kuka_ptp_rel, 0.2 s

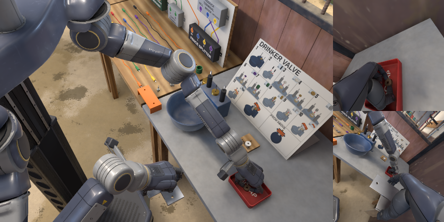R joints 57 52 -95 127 42 -74 21, 364 -66 233, 0 0 -100, 71 71 0, 83, tips 15 -2 125, 24 96 126, 6 96 126, -10 43 56, -22 42 51. L joints 16 57 -99 38 52 -25 32, 643 107 1, 0 0 -100, -97 26 0, 9, tips 18 -31 106, 18 -64 108, 7 -45 62, -10 -43 56, -22 -42 51. Torso joints 719. Base. Camera 481 -380 978, -18 60 -78, 96 28 -1

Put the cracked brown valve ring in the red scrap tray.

R: GRIP(68.1)
L: PTP_REL {A1 0.18, A2 0.06, A3 -0.04, A4 0.40, A5 -0.35, A6 -0.20, A7 0.36}
L: GRIP(0.0)
L: SET_thumb({thumb_x -0.7, thumb_y 5.5, thumb_z 2.3})
L: SET_index({index_x -1.1, index_y -5.0, index_z 1.6})
